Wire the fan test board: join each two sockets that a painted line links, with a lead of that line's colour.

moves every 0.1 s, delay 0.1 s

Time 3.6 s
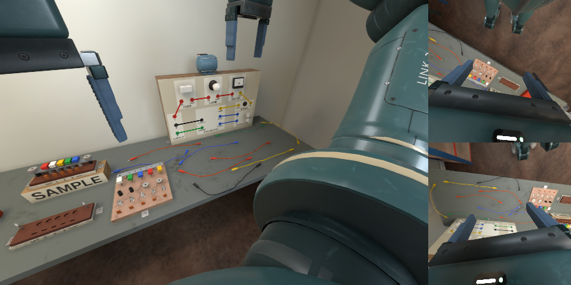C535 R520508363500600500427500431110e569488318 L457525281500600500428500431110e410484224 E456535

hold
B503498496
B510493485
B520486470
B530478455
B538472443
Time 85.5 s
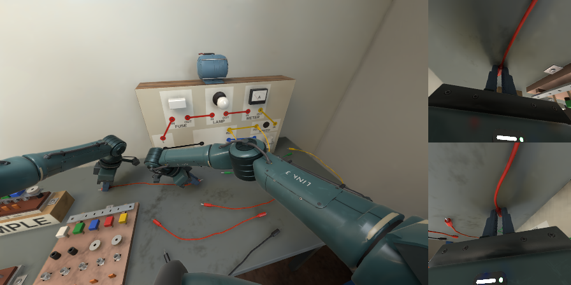C534 R481622355554581524459500591010e519557317 L387623346457589486531500405010e395548285 E486535

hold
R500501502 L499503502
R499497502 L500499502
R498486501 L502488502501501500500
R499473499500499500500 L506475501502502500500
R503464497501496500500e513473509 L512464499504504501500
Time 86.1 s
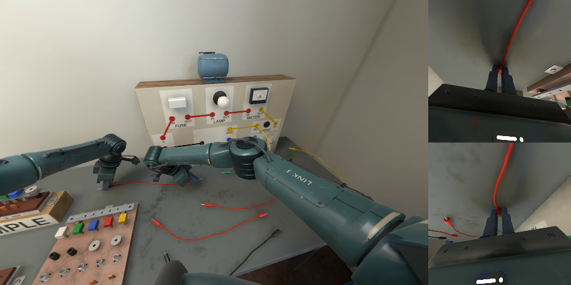C534 R481618354554581524459500591010e520553318 L388619346456589487530501405010e394545283 E486535

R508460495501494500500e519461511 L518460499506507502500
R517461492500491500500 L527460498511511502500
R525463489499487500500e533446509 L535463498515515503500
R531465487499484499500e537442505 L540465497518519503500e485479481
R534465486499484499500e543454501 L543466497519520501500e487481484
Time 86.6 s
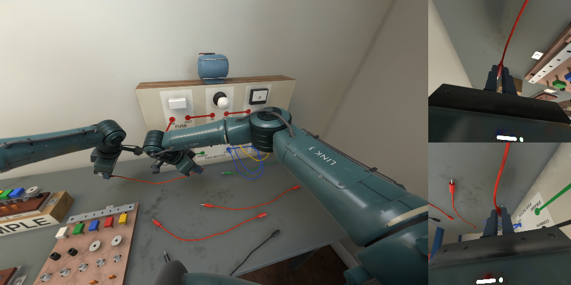C534 R490596350547581536440499580010e536528323 L403597345453586519506524403010e386532275 E486535

R534466487499483500500 L545466498519521499500e488485484
R534467489500483500500 L546467499519521498500e491490487
R532469493500483500500 L547469501520521497500e494492490
R530472497500482499500 L550472503519521495500e497495494
R529474503500482499500 L553475507519521493500e499499498
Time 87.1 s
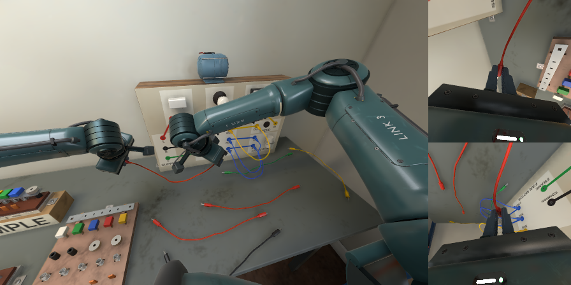C534 R506580345535581547420499560010e562514321 L426582345470575559476554420010e381527269 E486535

R528476507500482500500 L554477510519521492500e500504501
R527478510500483500500 L556478511518521490500e503508505
R526479513500483500500 L558479512517521489500e504511508
R524481517500482500500 L560481515516521488500e506519512
R523484522500482499500e542512482 L563484518515522487500e509538516
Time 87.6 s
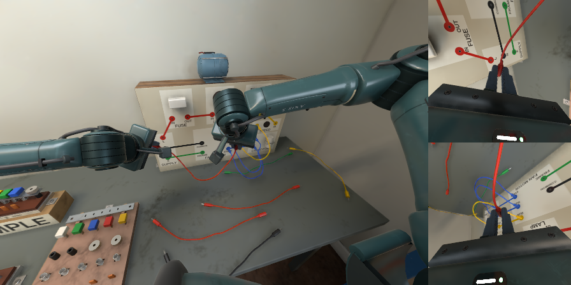C534 R521568349517581556405499531010e587512311 L456569350510552585463581454010e383531273 E486535

R522487527500483499500 L565487522514522485500
R520489531500483500500 L565489524513521484500e523552521
R519490534500482500500 L567489526512521483500e532556522
R519491536501482500500 L566491528511520483500
R517492537501483500500 L561492530509519483500
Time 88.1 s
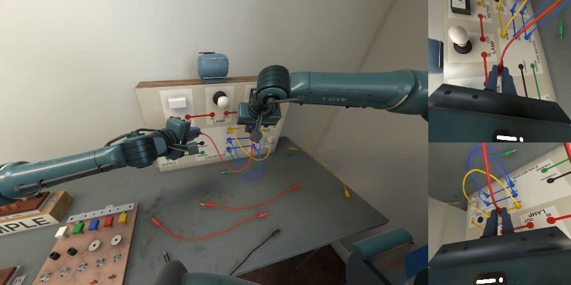C534 R533561367497581559400500495010e603520303 L495562363558519579481598490010e397556284 E486535

R514492536500485500500 L555493530507517484500
R509494531500489500500 L541494527505513487500
R505496525501492500500 L526496522503509491500
R501497516 L512499515501505495500
R500499509500498499500 L504500509
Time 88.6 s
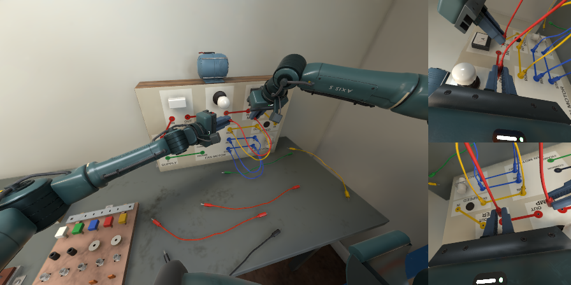C534 R538559381486581557403499477010e604522303 L514559375576500565499600500010e414562292 E486535

L500500505
R500500501500500500500
hold
hold
hold
R499500498 L499501499
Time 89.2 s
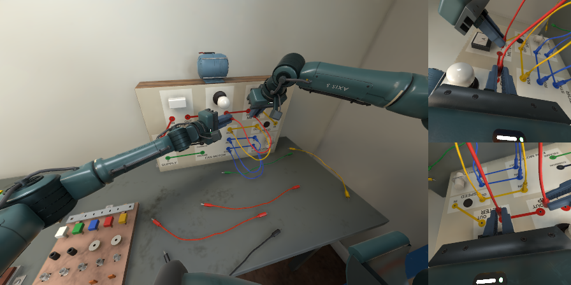C534 R538558383486581557403500476010e603522304 L515559376576500565500600500010e415561292 E486535

R498499496 L497501499
R496497489 L493503497
R494495481 L488505494
R490493472 L482508491
R488492466 L477510490
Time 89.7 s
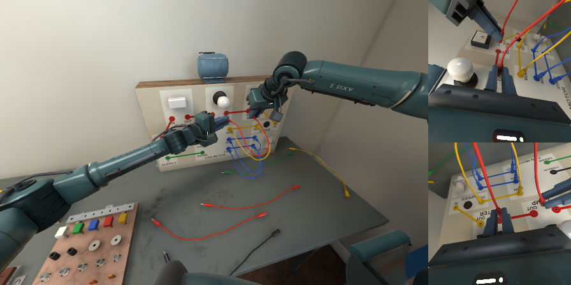C534 R535557375486581557403500476010e604521302 L510562374576500565500600500010e410564289 E486535

R487491461e504491492 L475512488
R486491459 L474512487
R486491459 L473512487
R486492460 L473513488500500501500
R487495462 L474514488500498504500
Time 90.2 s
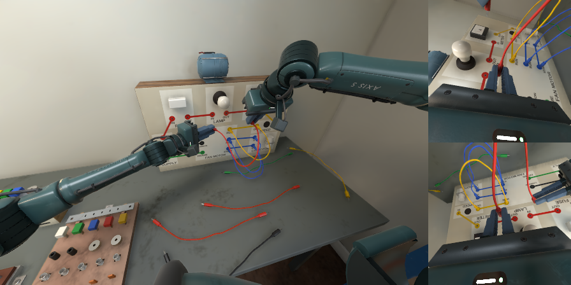C534 R527551352486581558403500476010e606517299 L494569367576501566499600500010e398567281 E486535

R489500465 L474515487499496508500
R491506470499501500500 L474516487497492514500e477481488
R493512475499504500500 L474517488495488519500e479471492
R495517480500508500500 L474519488492486523500e484464497
R497522482500513500500 L474521488490484526500e491462502
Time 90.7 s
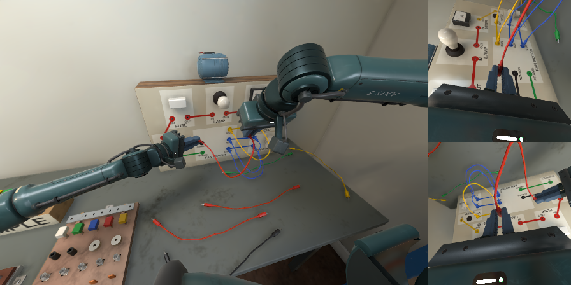C534 R523555339489581558402500482010e603514300 L481577361560524576473596491010e387558275 E486535

R499526486500519500500 L473522488489484527500e499462507
R500530489500523500500 L473523487488483526500e505466510
R502536494499526500500 L473526487486483526500
R504542498499527500500 L474527487484483525500
R507548503500527500500e468512522 L474529488483483524500
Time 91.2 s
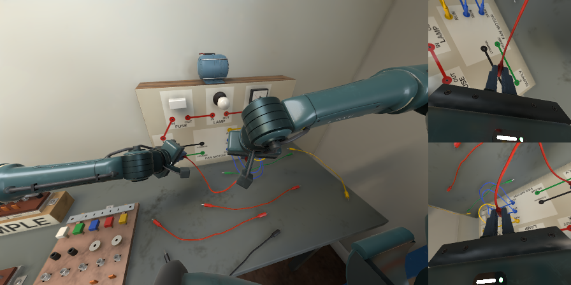C534 R523574334515581557403501525010e588514312 L466590354515561577440568458010e391542281 E486535

R507550505500526501500 L474528488482483523500
R507551505500526501500 L474529487481483522500e529489520
R508551504500526500500 L474531487480483521500
R507548504500524500500 L475535489480484519500
R506543504500521501500 L478538489481486516500
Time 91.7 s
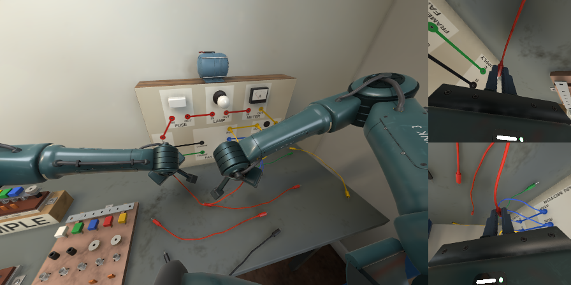C534 R527602336541581542428501569010e574526321 L451608347462581546441517421010e405539290 E486535

R505533504500516501500 L483535492485490512500
R503522502500510500500 L488530494490493508500
R502511501500505500500 L494521496495496504500
R500504500 L498513499498498502500
R500501500 L499506500
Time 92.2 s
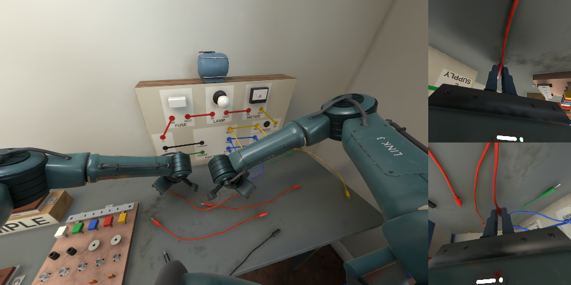C534 R529611337546581537438500578010e571533323 L447619345450581531448500415010e413547294 E486535

L500503500500500500510
L500502500500500500509
L500501500
Le500496500
hold
